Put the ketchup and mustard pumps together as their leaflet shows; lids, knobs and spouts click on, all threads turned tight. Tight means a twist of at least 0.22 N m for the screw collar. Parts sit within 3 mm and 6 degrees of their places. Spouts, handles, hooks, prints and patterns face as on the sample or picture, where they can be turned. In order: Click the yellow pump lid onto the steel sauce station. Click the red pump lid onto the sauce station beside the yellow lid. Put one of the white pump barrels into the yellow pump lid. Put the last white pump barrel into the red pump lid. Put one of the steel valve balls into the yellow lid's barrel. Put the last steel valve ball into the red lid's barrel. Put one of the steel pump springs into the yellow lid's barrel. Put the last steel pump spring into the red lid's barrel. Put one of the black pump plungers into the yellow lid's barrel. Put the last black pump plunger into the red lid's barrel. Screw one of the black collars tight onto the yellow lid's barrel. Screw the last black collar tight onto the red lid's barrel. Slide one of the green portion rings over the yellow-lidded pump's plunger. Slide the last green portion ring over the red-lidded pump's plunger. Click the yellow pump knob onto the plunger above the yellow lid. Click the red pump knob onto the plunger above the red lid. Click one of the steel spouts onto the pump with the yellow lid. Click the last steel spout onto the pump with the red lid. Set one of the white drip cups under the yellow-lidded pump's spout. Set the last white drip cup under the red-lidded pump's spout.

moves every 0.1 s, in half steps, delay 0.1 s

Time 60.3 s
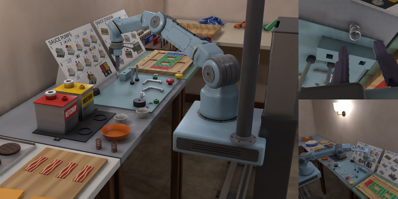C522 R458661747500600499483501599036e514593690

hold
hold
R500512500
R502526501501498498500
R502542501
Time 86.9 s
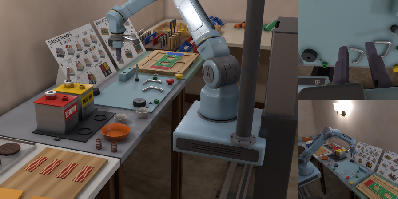C522 R464639704500600500508500600025e528549669

R560526586
R556524585
R554526581
R548526570
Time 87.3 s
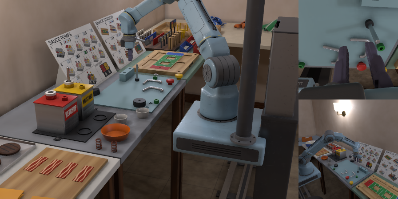C522 R477645723500600500508500600025e535555679

R530526545
R516524522
R503514505
R502504501
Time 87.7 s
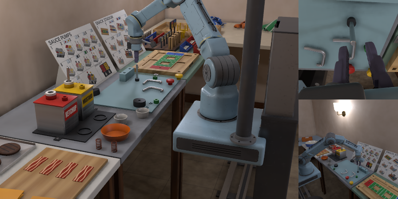C522 R483650732500600500508500600025e538560684

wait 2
R498512499
R500528500
R500542500
R500544500498500499500e498526517
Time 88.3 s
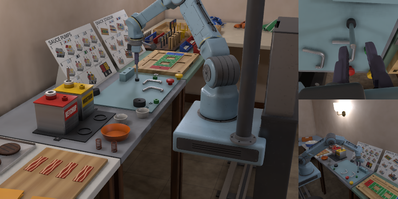C522 R483653732500600500508500600025e537562685

R499538502
R502526504
R502512501
hold
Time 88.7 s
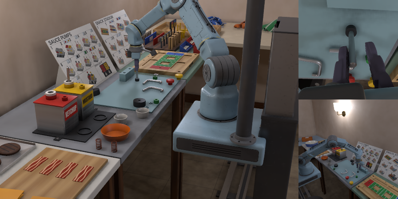C522 R483661732500600499508501600025e537566688

hold
R500500500500500500475
hold
hold
hold
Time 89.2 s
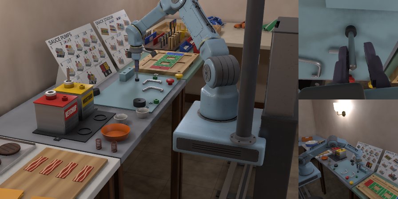C522 R483661732500600499508501600018e537567688

hold
hold
R498496499
R498480499
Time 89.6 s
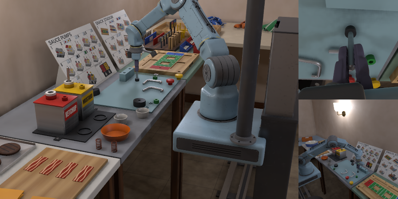C522 R483661732500600499508501600009e537567688

R497462495
R490454481
R480454462
R469462441500500500500
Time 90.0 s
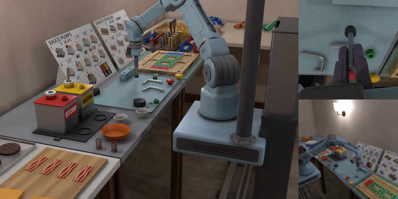C522 R482655730500600499509501600009e537562686

R461470426
R454474413
R449474406
R448474404e476470458
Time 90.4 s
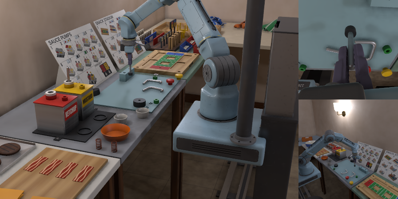C522 R474648715500600500509500600009e533554677

R448474404e477472459
R449472403e474474456
R451474404
R451474404500500500500
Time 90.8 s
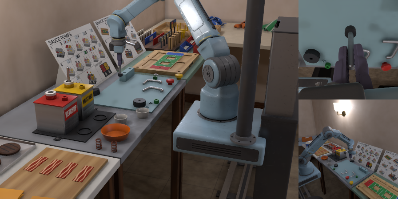C522 R463642694500600500509500600009e528548668

R449472406
R448472404
R448474404
R449474403
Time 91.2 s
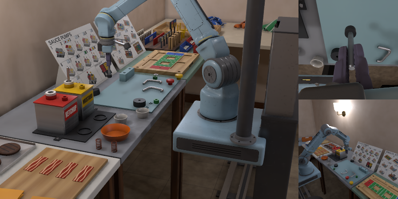C522 R452636673500600500509500600009e522544657

R449474403e470496461
R448472404e469500462
R449472406e466502460
R449474403
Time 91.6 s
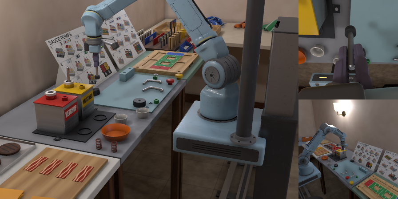C522 R441630652500600500509500600009e515542648

R449474406
R449474406
R451474404
R449474403
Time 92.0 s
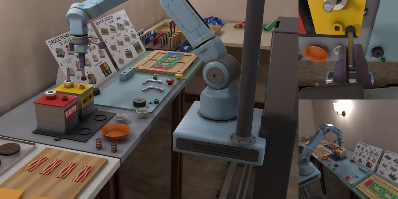C522 R431624632501600500509500600009e507544638

R449474406
R451476413
R453480420
R454488437499500502500e459532467
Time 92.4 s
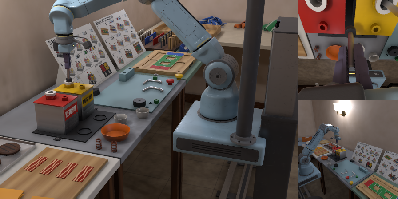C522 R420619611501600500509500600009e498548627

R456498456
R453512481
R454522495
R468528504
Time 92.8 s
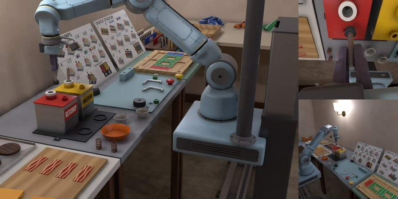C522 R411617601500600500508500600009e489555620

R482524506
R493514505
hold
hold
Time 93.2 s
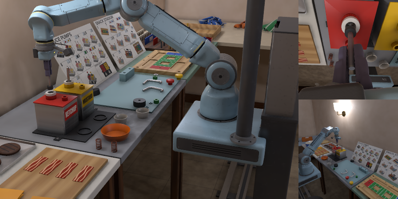C522 R405623601500600499508501600009e484561619

hold
R500510500
R503520500
R502526501
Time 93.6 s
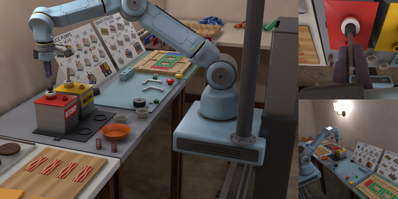C522 R405625601500600499508501600009e484561620

R500528500
R500530500
R500532500
R500530500
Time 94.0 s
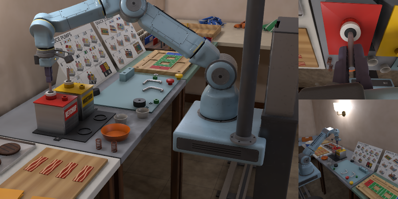C522 R405630601500600500508500600009e484562620

R500526500
R500518500
hold
hold
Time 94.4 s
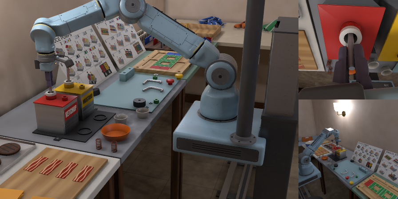C522 R405633601500600499509501600009e483563621

R498504499
R500502497500500500510
hold
hold
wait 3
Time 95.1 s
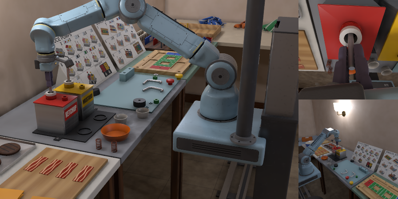C522 R405633601500600500508500600009e483563621

R500500500
hold
R500496500
R500482500
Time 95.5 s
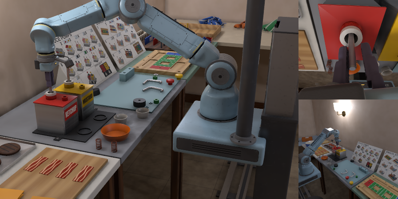C522 R405633601500600499508501600019e483563621

R498464499
R496458499
R487464502
R476476519
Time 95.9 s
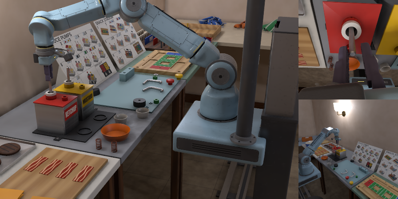C522 R405626601500600499508501600019e484562620

R470490535500498497540
R481506552498496496540
R496516565497496497540
R516524583497494497536
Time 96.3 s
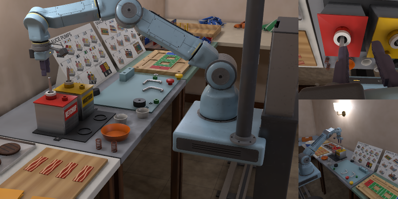C522 R400625610502600499507501600040e480567620

R526534592498492496500e516498567
R532538597498492493500
R532538597497492495500
R532536597497490495500
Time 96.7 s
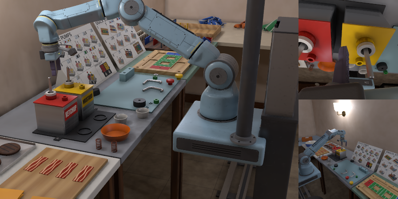C522 R405632630506600497501503600069e483568633

R532536597497490495500
R531538596498492493500
R531538596498492493500
R532536597497492495500
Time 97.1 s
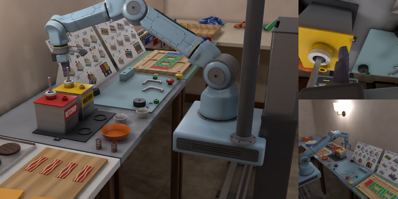C522 R412640650510599495494505600069e486570645

R532536597497492495500e514528554
R532536594497492495500e512532553
R530534587498492496500e510532546
R533534571498492496500
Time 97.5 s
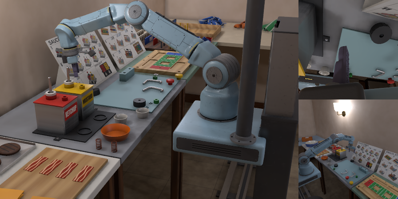C522 R419648671514599493489508599070e489576656

R537534556498494496500
R542536537500496497500
R547538519500496497500
R540532506
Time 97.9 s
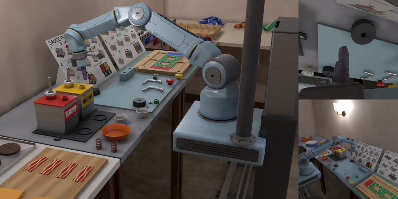C522 R427656682517598493484510598070e492579664

R528524498
R514514496
hold
hold
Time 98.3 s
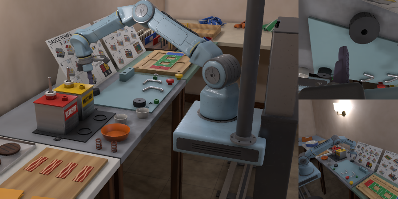C522 R433660682518598493484510598069e496577667

hold
R501512498
R504528498
R507542498
R508546499500498500500
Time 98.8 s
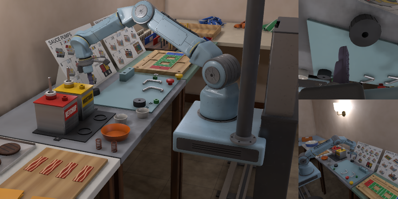C522 R433663682518598493484510598069e496578667

R506536500
R504526501500500500480
R503512500
hold
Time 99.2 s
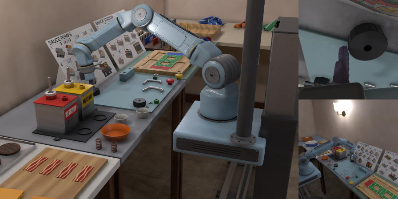C522 R434671681518598493483510598068e495581669

hold
R500496500
R500480500500496500500
R498458499500490500493
